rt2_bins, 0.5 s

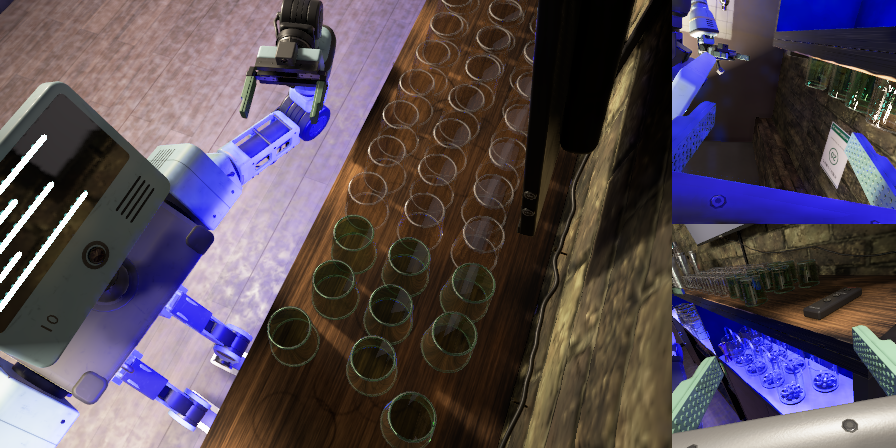R 299 -354 1391, 55 84 -6, 84 -55 3, 110. L 239 366 1369, 34 -94 -7, 94 34 5, 110. Camera 627 -81 2075, -25 39 -89, 87 49 -3

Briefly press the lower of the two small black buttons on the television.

0 131 128 133 128 129 128 0 131 128 133 128 130 128 0
